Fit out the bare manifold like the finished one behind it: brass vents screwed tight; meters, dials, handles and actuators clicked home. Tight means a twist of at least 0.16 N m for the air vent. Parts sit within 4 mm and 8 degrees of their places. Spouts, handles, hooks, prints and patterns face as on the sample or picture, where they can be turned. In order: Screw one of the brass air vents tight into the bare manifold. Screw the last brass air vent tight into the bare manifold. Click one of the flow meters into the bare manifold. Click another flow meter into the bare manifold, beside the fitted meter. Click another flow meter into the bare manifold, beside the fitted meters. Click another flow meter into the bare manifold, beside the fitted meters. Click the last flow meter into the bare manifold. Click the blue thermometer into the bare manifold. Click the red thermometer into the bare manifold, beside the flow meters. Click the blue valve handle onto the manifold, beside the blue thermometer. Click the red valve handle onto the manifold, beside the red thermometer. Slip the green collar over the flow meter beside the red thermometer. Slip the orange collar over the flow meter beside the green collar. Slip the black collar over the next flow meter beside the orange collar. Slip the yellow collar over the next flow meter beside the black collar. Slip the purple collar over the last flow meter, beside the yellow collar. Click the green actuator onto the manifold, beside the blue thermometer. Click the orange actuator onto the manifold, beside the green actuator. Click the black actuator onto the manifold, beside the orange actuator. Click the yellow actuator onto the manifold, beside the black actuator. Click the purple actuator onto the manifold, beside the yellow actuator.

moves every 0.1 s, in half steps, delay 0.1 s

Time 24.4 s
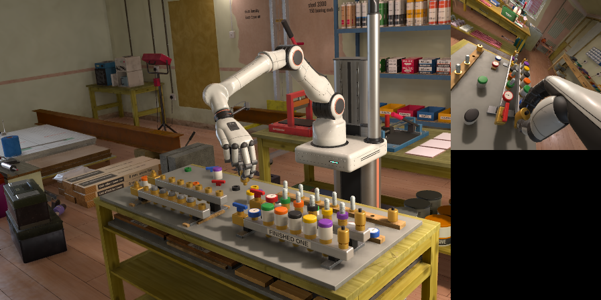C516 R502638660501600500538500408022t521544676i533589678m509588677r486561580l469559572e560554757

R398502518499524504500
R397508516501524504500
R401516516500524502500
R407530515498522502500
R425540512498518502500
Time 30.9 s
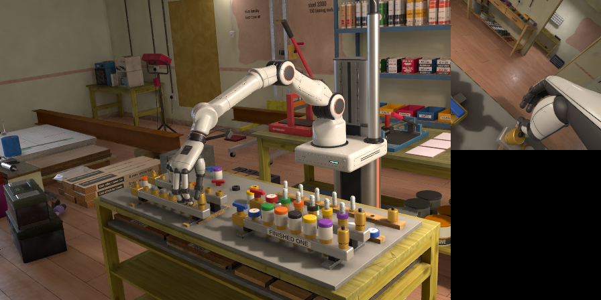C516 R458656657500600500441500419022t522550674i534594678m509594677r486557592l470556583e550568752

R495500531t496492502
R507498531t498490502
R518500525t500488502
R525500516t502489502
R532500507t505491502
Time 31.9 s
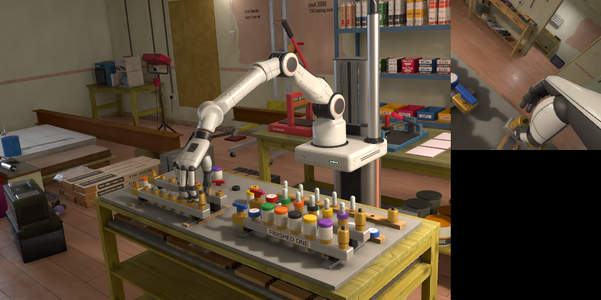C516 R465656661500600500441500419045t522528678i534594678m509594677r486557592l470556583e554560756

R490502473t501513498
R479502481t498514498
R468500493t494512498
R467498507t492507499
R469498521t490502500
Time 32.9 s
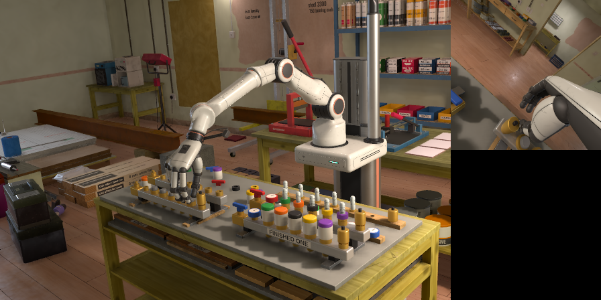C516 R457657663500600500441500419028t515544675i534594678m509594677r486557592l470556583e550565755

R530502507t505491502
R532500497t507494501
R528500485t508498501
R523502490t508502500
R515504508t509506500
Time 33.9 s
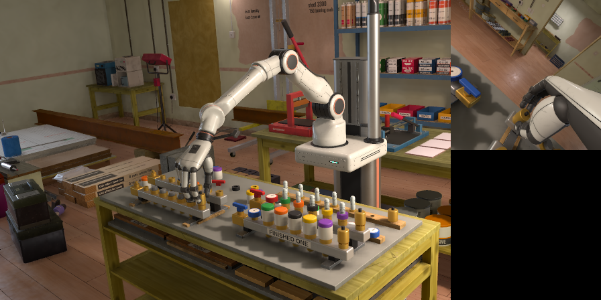C516 R465658666500600500441500419034t523538676i534594678m509594677r486557592l469555583e555558758

Rl501500501
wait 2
Rt499503500i499498500m500498500
Rt499505500i499496500m500496500
R500496502500502500500t500505500
R500496502500504500500t500505500i500496500m500496500
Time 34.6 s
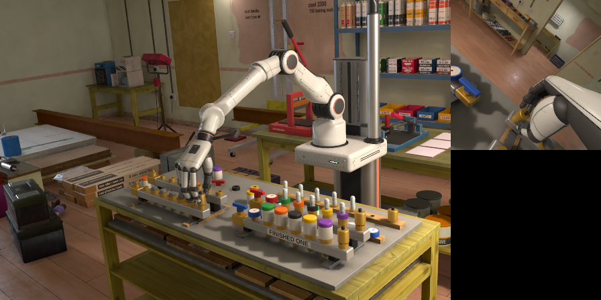C516 R465659666500600500441500419028t521541677i533591678m509592678r486557594l470555584e555558758

R502498500498512500500t500499500i500501500m500496500
R502498500500520500500m500496500
R502498502500526500500m500496500
R502498502500530502500t501512497i500495499m500496498r500500498l500500499
R502498502502532502500t503524493i499489497m499492496r500500496l500500496
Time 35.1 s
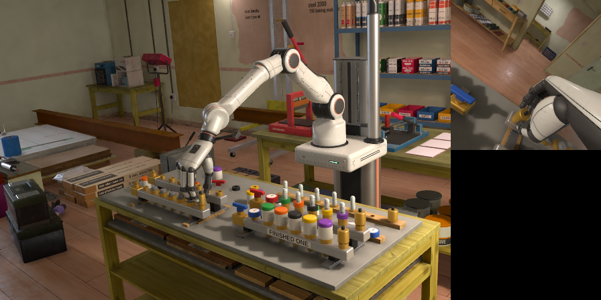C516 R465659666501600499428500431027t521541677i533592678m509587678r486557594l470555584e557557757

R502498502502532502500t504532490i498485496m499488494r500500496l501500496
R502496500500532502500t504530490m499487494r500500496l501501496
R500496500500534502500t505529491r500500496l501501496
R500496500502536500500r500500496
R500496500502536500500t507529491r499501496l500501497
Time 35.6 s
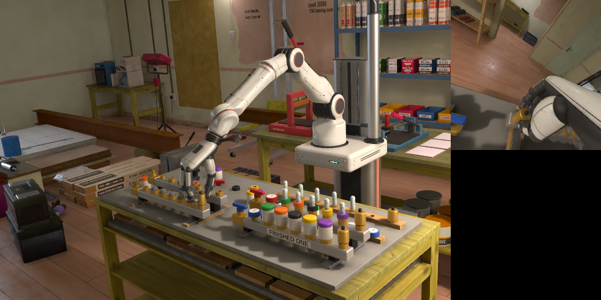C516 R466659666500600499410500456021t518545676i534588677m509587677r486557587l470556578e560556755

R500496502502536502500r499501496l500501497
R500496502502538502500
R498496502502538502500t508528490r500501496l500501497
R498496502502536502500
R498496502502536502500t512528490r500502497l500501498
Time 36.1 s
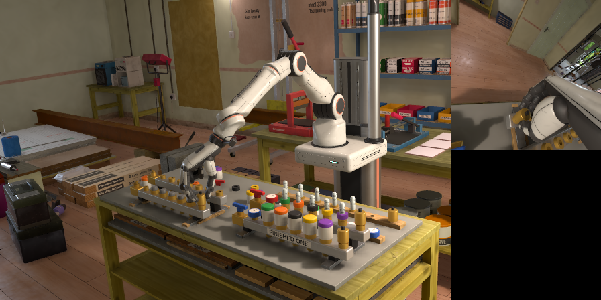C516 R466659666500600499401500489020t515545676i534587677m509587677r486558582l469558574e562559749

R500498502500498500500
Rt516528490r499502499l500501499
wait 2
Rt515529491i497488496r500501499
Rt516531489i497487495m499486494
R500496502500504500500t517533488i497486495
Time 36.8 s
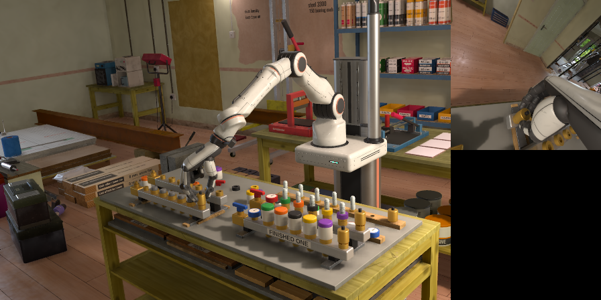C516 R466659666500600499400500491020t515545676i534587677m508587677r486561579l469560572e562560749

R500498502500506500500m500485494
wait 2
R500496502t511521494i497491497m499491496
Rt502504499i499498499m499498499
Rt500499500i500501500m500501500
Rt500499500i500502500m500501500
R500496502t501499500i500502500m500502500
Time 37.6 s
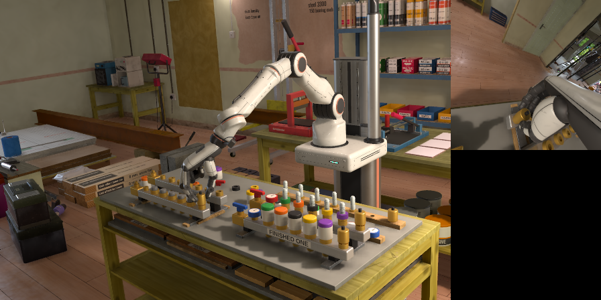C516 R466659666500600499400500492023t514544676i535588677m508588677r486561579l469560572e562560748

R500496502500502500500t501498500i500502500m500502500
Rt503495500i500505500m500505500r500498503l501498503
Rt506495500r500499505l500498505
R502496502t505497501i499503501m500504501r500496507l501497508
R502486502r500498508l501498507
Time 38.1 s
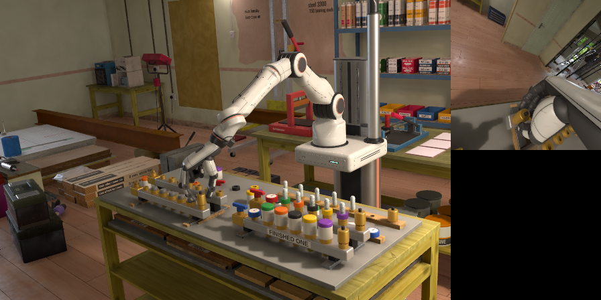C516 R465658666500600499400500494033t517539676i535593677m508593677r486559582l469558575e562560748

R502470502t502501500r500500506l501500504
R504442501500498500500t501501500r500500506l501500502
R514422500500494500500t501500500i500501500m501501500r500500503l501500502
R547428492500488500500r500500503l500500502
R582448483500484500500r500500502l500500502
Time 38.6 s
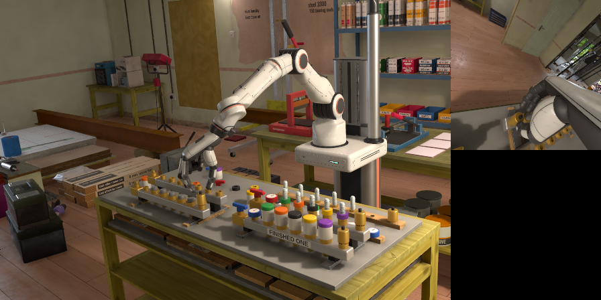C516 R467647666500600499400499492035t521538676i534594678m509595678r486557592l470556582e564556751

R600466478500482500500
R606476477502480498500l501499501
R604486479502482498500
R606492479500482498500
R608494479500480498500
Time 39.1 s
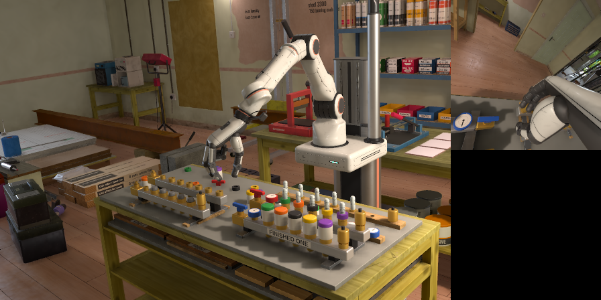C516 R493638660499600499403499475036t521538677i534595678m509595678r486557594l470555584e578544756

R606494479502480498500
R606496477502480498500
R608498477500480498500
R604498479500482498500
R604498479500482498500
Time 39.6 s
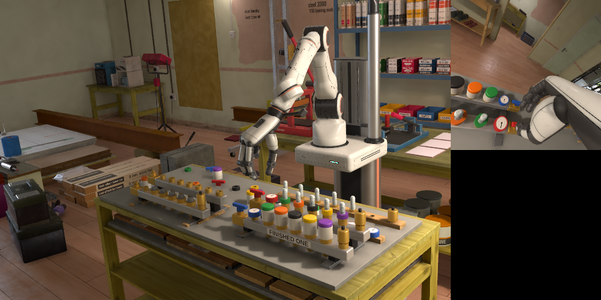C516 R522637653499600500410499457036t521538677i534595678m509595678r486557594l470555584e590538761

R606500479499480496500
R606500479499480496500
R606498477500480498500
R606498477500480498500
R606498479500482498500
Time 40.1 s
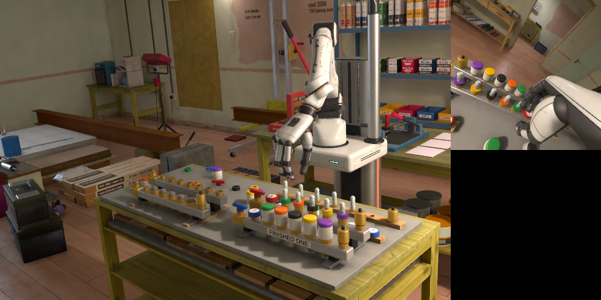C516 R552637647499600499419499441036t521538677i534595678m509595678r486557594l470555584e598535764

R606498479500482498500
R608500479502480498500
R604502477502480498500
R604504477500480498500
R604508479500480498500
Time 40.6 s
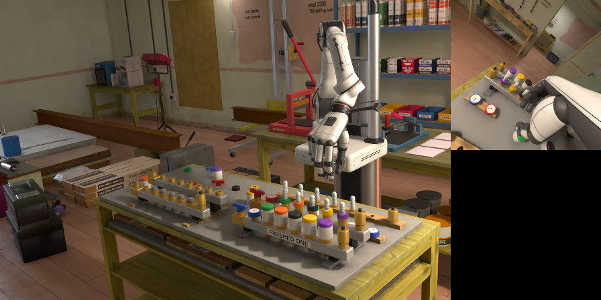C516 R581638640499600500431500428036t521538677i534595678m509595678r486557594l470555584e606535763

R604514479500482498500
R602520478500482498500
R600532478500480498500
R594542479497480496500
R577558486497482496500
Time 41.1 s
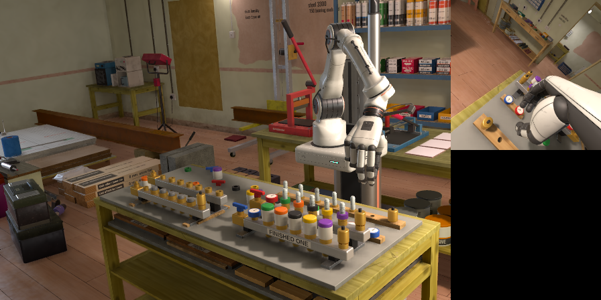C516 R610643634499600501445500416036t521538677i534595678m509595678r486557594l470555584e613538758

R555566491500484498500
R532560495500488498500
R512544498
R500524502498498498500
R496510503
